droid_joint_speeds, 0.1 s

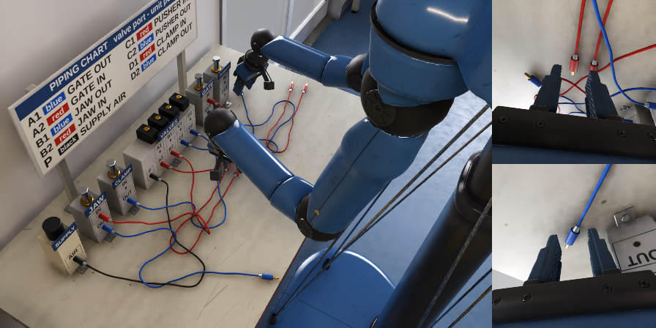R joints 10 16 69 -2 -66 7, 598 -319 32, 32 -10 -94, 30 96 0, 38. L joints -21 5 90 18 -87 -67, 445 -2 62, 1 -34 -94, 100 2 0, 34. Torso joints 715. Base. Camera 43 733 1030, 29 -59 -76, -87 -49 4

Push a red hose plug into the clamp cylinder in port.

[-0.01, 0.06, -0.22, -0.04, 0.16, 0.11, 0.60, 0.00, 0.00, 0.00, 0.00, 0.00, 0.00, 0.64, 0.000, 0.000, 0.000, 0.00]
